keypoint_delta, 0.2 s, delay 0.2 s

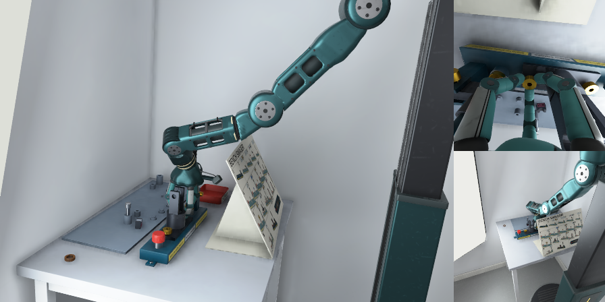R -95 502 1169, -6 100 2, -60 -2 -80, 19, tips 0 -18 152, 16 9 152, -15 9 152. Base. Camera 563, 2 25 97, 100 -8 0

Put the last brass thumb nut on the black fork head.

R499502500502500505495499496t500497500i503502500m497502500 B500500500
